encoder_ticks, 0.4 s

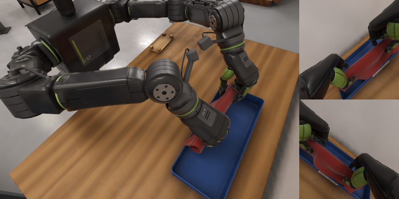R joints 112 19 -105 59 -82 59 -144, 667 -80 963, -2 14 -99, 99 15 0, 12, tips 16 27 125, 15 64 126, 6 45 63, -10 43 56, -22 42 51. L joints 97 16 -73 56 74 -74 31, 669 65 960, -3 -14 -99, -98 20 1, 11, tips 16 -29 125, 15 -64 126, 7 -45 63, -10 -43 56, -22 -42 51. Torso joints 255. Base. Camera 688 -302 1376, -41 42 -81, 79 61 -8
3324,2263,856,2719,1113,2720,404,12,16,27,125,15,64,126,6,45,63,-10,43,56,-22,42,51,3155,2230,1215,2681,2886,1211,2400,11,16,-29,125,15,-64,126,7,-45,63,-10,-43,56,-22,-42,51,255,0,0,2048

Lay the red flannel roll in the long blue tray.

3251,2197,900,2513,1157,2714,214,0,19,65,109,22,26,107,6,45,63,-10,43,55,-22,42,51,3142,2138,1213,2517,2862,1261,2360,0,19,-65,109,23,-25,107,7,-45,63,-10,-43,56,-22,-42,51,255,0,0,2048
